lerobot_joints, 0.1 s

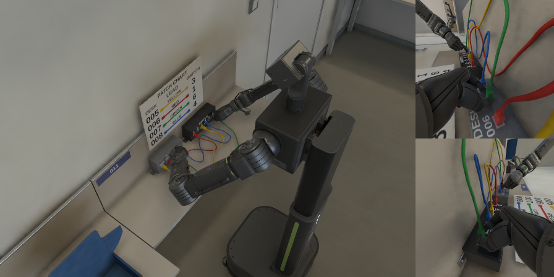R joints 44 49 -88 77 4 9 -6, 543 -215 41, 74 1 -68, 0 100 1, 3, tips 15 29 104, 13 51 105, 6 38 53, -9 36 47, -18 35 43. L joints 48 39 -92 79 3 -2 -5, 553 116 43, 74 -2 -67, 5 100 3, 3, tips 13 -29 104, 13 -52 105, 6 -38 53, -8 -36 48, -18 -35 44. Torso joints 804. Base. Camera -285 932 1554, 39 -51 -77, -80 -59 -2
{"right_j1.pos": 43.9, "right_j2.pos": 49.3, "right_j3.pos": -87.5, "right_j4.pos": 77.3, "right_j5.pos": 4.4, "right_j6.pos": 9.4, "right_j7.pos": -6.2, "right_grip.pos": 4, "right_thumb_x.pos": 14.9, "right_thumb_y.pos": 28.8, "right_thumb_z.pos": 103.5, "right_index_x.pos": 13.1, "right_index_y.pos": 51.2, "right_index_z.pos": 104.6, "right_middle_x.pos": 5.9, "right_middle_y.pos": 38.1, "right_middle_z.pos": 53.0, "right_ring_x.pos": -8.7, "right_ring_y.pos": 35.7, "right_ring_z.pos": 46.7, "right_little_x.pos": -18.3, "right_little_y.pos": 35.0, "right_little_z.pos": 43.0, "left_j1.pos": 48.1, "left_j2.pos": 38.9, "left_j3.pos": -91.9, "left_j4.pos": 78.7, "left_j5.pos": 2.7, "left_j6.pos": -1.5, "left_j7.pos": -4.9, "left_grip.pos": 4, "left_thumb_x.pos": 13.2, "left_thumb_y.pos": -28.9, "left_thumb_z.pos": 104.2, "left_index_x.pos": 12.9, "left_index_y.pos": -51.6, "left_index_z.pos": 105.1, "left_middle_x.pos": 5.6, "left_middle_y.pos": -37.6, "left_middle_z.pos": 53.4, "left_ring_x.pos": -8.2, "left_ring_y.pos": -35.9, "left_ring_z.pos": 47.9, "left_little_x.pos": -18.5, "left_little_y.pos": -34.6, "left_little_z.pos": 43.6, "t1.pos": 804.2, "forward.pos": 0.0, "left.pos": 0.0, "turn_left.pos": 0.0}

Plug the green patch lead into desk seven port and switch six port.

{"right_j1.pos": 44.5, "right_j2.pos": 49.1, "right_j3.pos": -87.9, "right_j4.pos": 76.3, "right_j5.pos": 4.4, "right_j6.pos": 10.1, "right_j7.pos": -5.9, "right_grip.pos": 0, "right_thumb_x.pos": 14.9, "right_thumb_y.pos": 53.8, "right_thumb_z.pos": 92.5, "right_index_x.pos": 18.1, "right_index_y.pos": 26.2, "right_index_z.pos": 92.6, "right_middle_x.pos": 5.8, "right_middle_y.pos": 38.1, "right_middle_z.pos": 53.0, "right_ring_x.pos": -9.0, "right_ring_y.pos": 35.1, "right_ring_z.pos": 47.0, "right_little_x.pos": -18.0, "right_little_y.pos": 35.0, "right_little_z.pos": 43.1, "left_j1.pos": 48.8, "left_j2.pos": 38.6, "left_j3.pos": -92.5, "left_j4.pos": 77.8, "left_j5.pos": 3.0, "left_j6.pos": -0.9, "left_j7.pos": -4.6, "left_grip.pos": 1, "left_thumb_x.pos": 15.2, "left_thumb_y.pos": -55.9, "left_thumb_z.pos": 91.2, "left_index_x.pos": 17.9, "left_index_y.pos": -25.6, "left_index_z.pos": 92.1, "left_middle_x.pos": 5.6, "left_middle_y.pos": -37.9, "left_middle_z.pos": 53.2, "left_ring_x.pos": -8.3, "left_ring_y.pos": -36.2, "left_ring_z.pos": 47.5, "left_little_x.pos": -18.4, "left_little_y.pos": -35.4, "left_little_z.pos": 42.9, "t1.pos": 804.2, "forward.pos": 0.0, "left.pos": 0.0, "turn_left.pos": 0.0}
